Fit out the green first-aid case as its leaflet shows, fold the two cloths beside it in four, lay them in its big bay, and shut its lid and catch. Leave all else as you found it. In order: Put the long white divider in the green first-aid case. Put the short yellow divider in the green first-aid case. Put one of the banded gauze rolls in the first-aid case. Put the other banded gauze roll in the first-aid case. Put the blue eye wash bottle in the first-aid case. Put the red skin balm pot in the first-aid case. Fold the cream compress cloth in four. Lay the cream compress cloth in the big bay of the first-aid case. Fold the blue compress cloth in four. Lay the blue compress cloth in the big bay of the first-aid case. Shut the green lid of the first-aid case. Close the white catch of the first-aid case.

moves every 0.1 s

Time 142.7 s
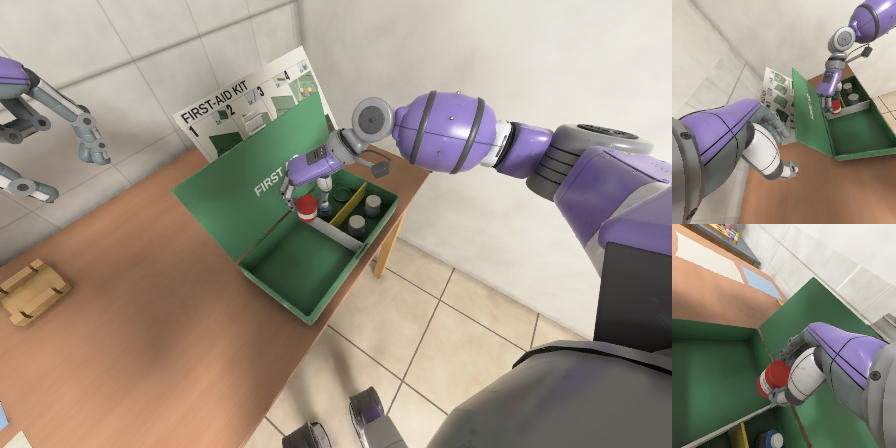C555 R486606339481598498403481482038t515514625i524568626m506566625r490543556e583559312 L433547298500600500473500404041t515481624i524426626m506426626r490460566e382531224 E475555

R530506551499501499500
R529506550499501499500
R528507550
R526509545499500498500e479497511
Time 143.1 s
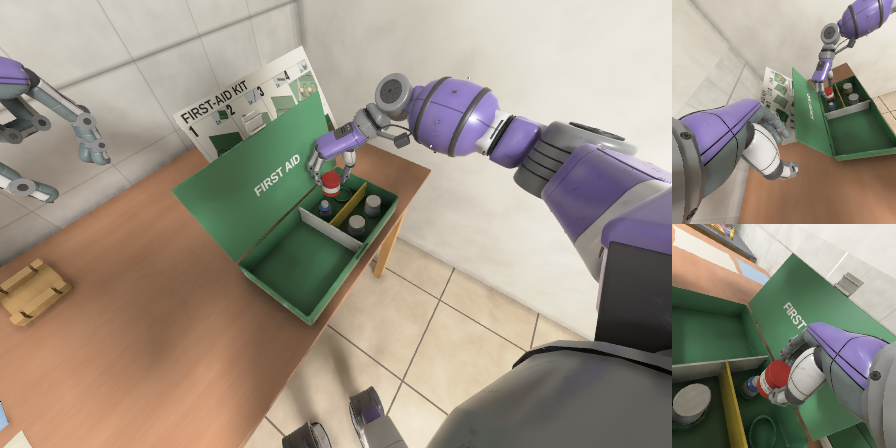C555 R499609360482598497403481483038t515514625i524568626m506566625r490543556e578560314 L433547298500600500473500404041t515481624i524426626m506426626r490460566e382531224 E475555

R519517533
R511525519
R505530508
R502528502
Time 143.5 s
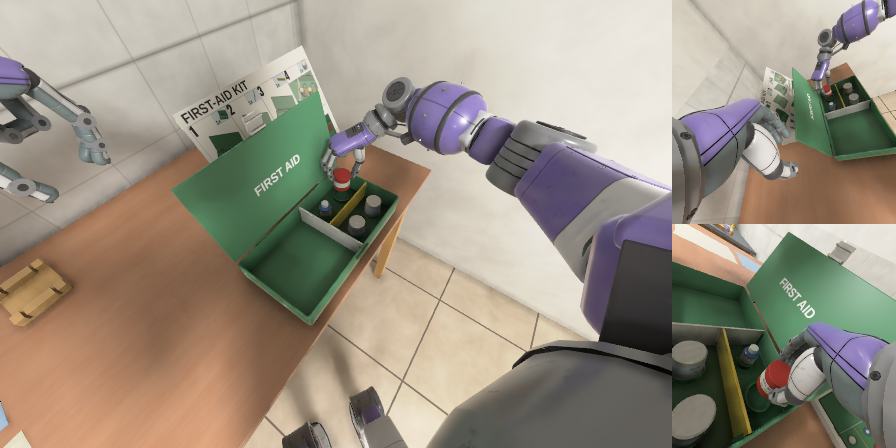C555 R505618369483598496403482483038t515514625i524568626m506566625r490543556e570562316 L433547298500600500473500404041t515481624i524426626m506426626r490460566e382531224 E475555

R500519500
hold
hold
hold
hold
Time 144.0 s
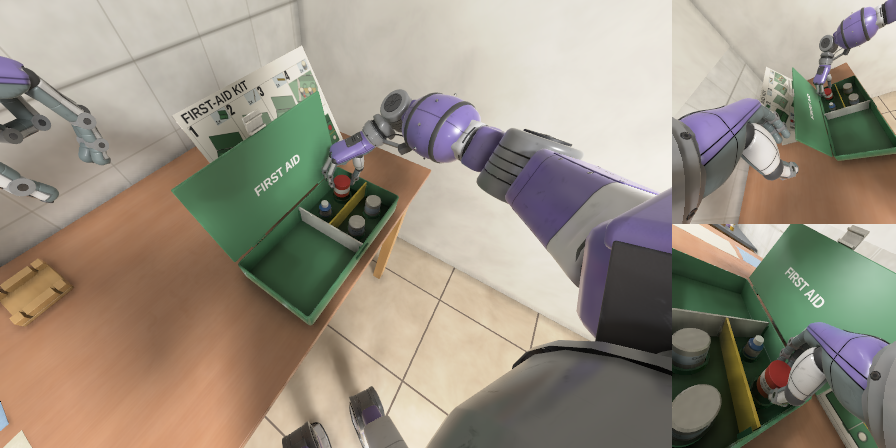C555 R505623370483599496403483483038t515514625i524568626m506566625r490543556e568564316 L433547298500600500473500404041t515481624i524426626m506426626r490460566e382531224 E475555

R500501500
R500503500
R500505500t500514498i498493498
R500506501
